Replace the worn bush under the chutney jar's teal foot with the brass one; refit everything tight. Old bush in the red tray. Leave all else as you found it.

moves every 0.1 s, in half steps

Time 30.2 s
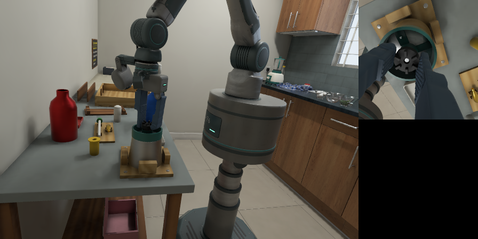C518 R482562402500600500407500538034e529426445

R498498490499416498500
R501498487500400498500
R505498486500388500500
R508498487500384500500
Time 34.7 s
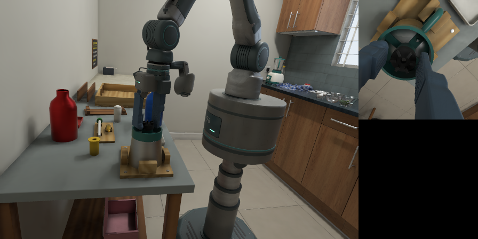C518 R490562403500600500583500556045e533423445

R507498483499618502500
R503498482499618502500
R501498482500616500500
R495496482500616500500
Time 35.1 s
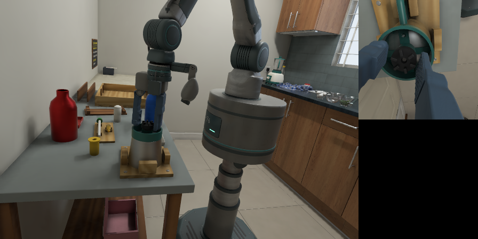C518 R491562399500600500596500473045e533424443

R489496484498616501500
R487498489498616501500
R485498492500616500500
R482498494500616500500
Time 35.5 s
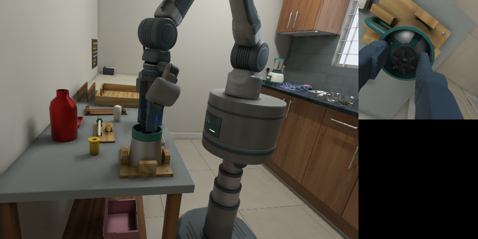C518 R488562395501600500543500410045e532426442

R479496497499616502500
R481496504500618502500
R482496508500618502500
R482498512500616502500
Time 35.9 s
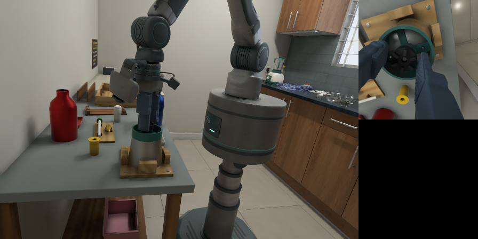C518 R484562395500600500459500409045e530427442

R485498515501616502500
R487498519500616500500
R491496522500616500500
R496496523500614500500
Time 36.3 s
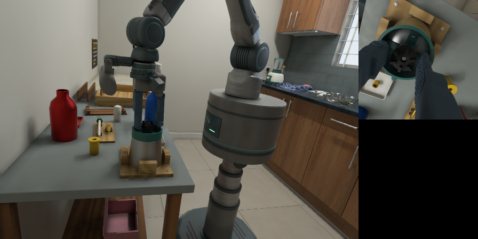C518 R481562399501600500404500472045e528427443

R502496521501606502500
R504498520502594502500
R506498515500574500500
R507498510500554500500
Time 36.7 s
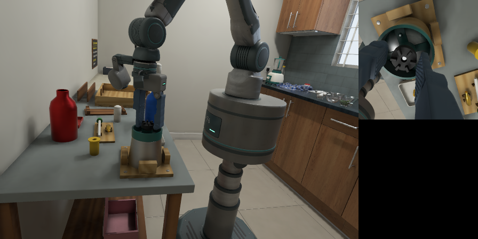C518 R481562402500600500408500539045e528426445

R506498504500530500500
R507498501500510500484
hold
R503496501
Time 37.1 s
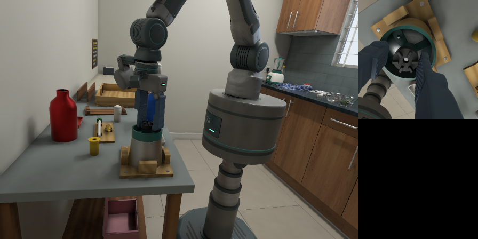C518 R482562402500600500414500551037e529425445

hold
hold
hold
R500496500500480500494
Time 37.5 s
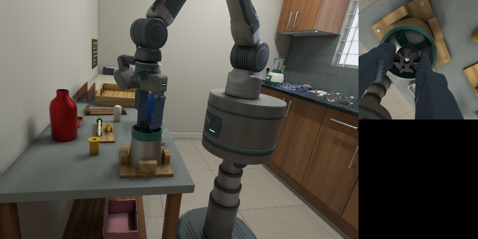C518 R482562402500600500413500550034e529425445

R498496497500458500500
R498496492500434500500
R500496489499416498500
R501496487498400499500
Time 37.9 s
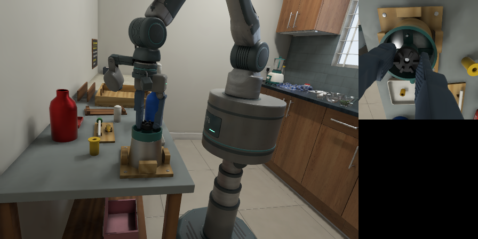C518 R482562400500600500400500508034e529426444

R505496488498390500500
R508496487498384500500
R510496489501384498500
R512496491501384498500
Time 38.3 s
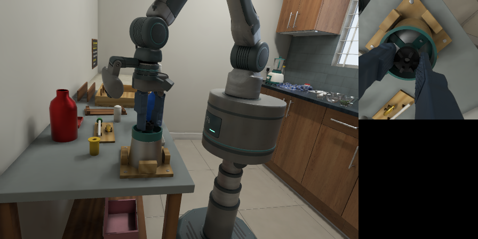C518 R483562397500600500434500425034e529427443

R517496494499384499500
R518496497499384498500
R518496501501384497500
R519496505502384498500
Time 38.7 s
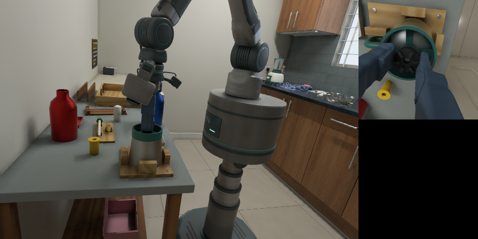C518 R486562396500600499514500401034e531426442

R518496509500384498500
R515496512500384498500
R513496513501384498500
R512496517502382501500
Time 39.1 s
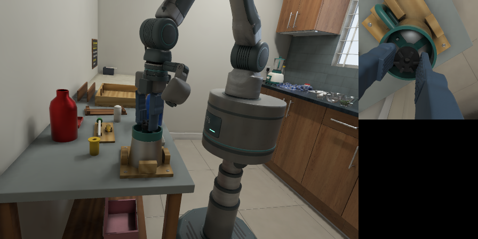C518 R490562398500600499584499445034e532424443

R508496519501384502500
R504496518502394499500
R502498516501406498500
R501498514500426500500
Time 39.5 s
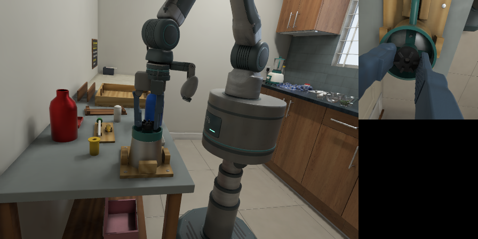C518 R490562400500600500599500510034e533423444

R499494510500446500500
R501490506500470500500
R501488504
hold
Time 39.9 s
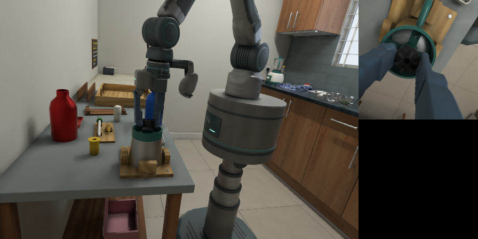C518 R490560402500600500594500535034e533422445

hold
hold
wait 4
R501480503500502500500
R498464499500504500500
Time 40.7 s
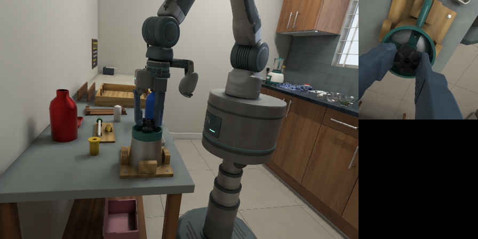C518 R490559402500600500594500534034e534422446

R480460491500514500500
R457470478500528500500
R432492463501548498500
R419512455500566498500
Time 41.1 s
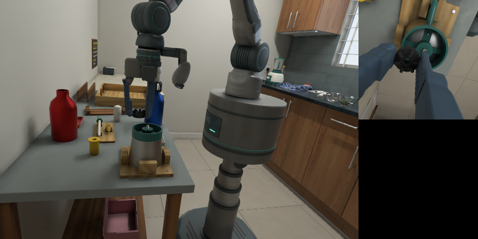C518 R481554397501600500599499514034e531424445

R416534452498576498500
R422550456498582498500
R434570463498584498500
R447584471497584499500
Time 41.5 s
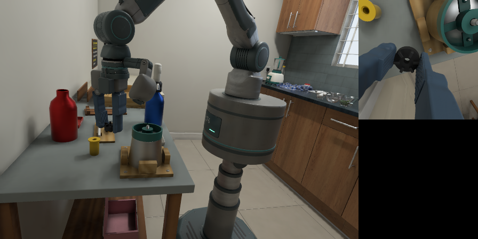C518 R465565387504600499590496457034e518440437

R462594478496576500500
R475596486494564499500
R487584493494544500500
R497568497496526499500
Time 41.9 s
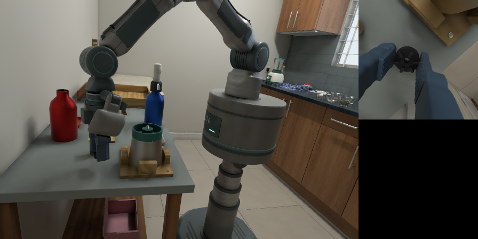C518 R459583383505600496563493422034e509455432

R502548501
R503532502497502501500
R503516502
R502506504
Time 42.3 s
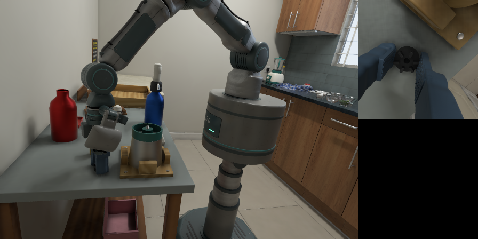C518 R458592383505600493557491418034e507460431

R501502503
hold
hold
R501498503498500499510
